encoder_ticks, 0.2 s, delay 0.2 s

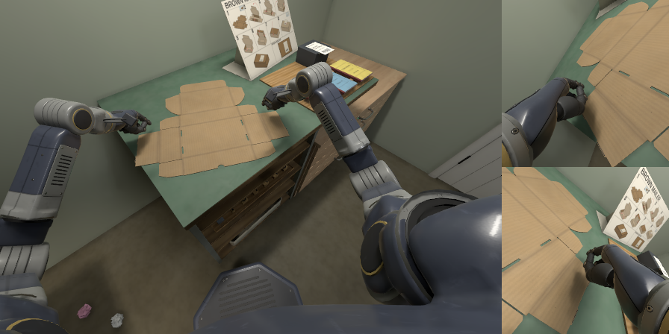R joints 40 57 -50 84 41 -76 7, 625 -237 853, 10 2 -100, 97 21 10, 0, tips 28 80 92, 21 110 122, 5 37 68, -10 34 64, -20 35 58. L joints 44 61 -58 85 48 -72 10, 620 223 853, 10 -3 -99, -96 25 -10, 0, tips 28 -81 92, 21 -110 122, 6 -37 69, -9 -34 63, -20 -35 59. Torso joints 448. Base. Head -14 54. Camera 105 -18 1299, 56 -14 -82, -25 -97 0
2504,2694,1484,3000,2520,1183,2122,0,28,80,92,21,110,122,5,37,68,-10,34,64,-20,35,58,2544,2742,1387,3013,2590,1227,2158,0,28,-81,92,21,-110,122,6,-37,69,-9,-34,63,-20,-35,59,448,0,0,2048,1884,2667

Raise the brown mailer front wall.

2517,2659,1459,2994,2503,1226,2114,0,28,80,92,21,111,122,5,37,68,-10,35,64,-20,35,59,2556,2710,1354,3005,2571,1272,2153,0,28,-81,91,21,-111,122,6,-37,69,-9,-34,64,-19,-35,59,447,0,0,2048,1886,2667
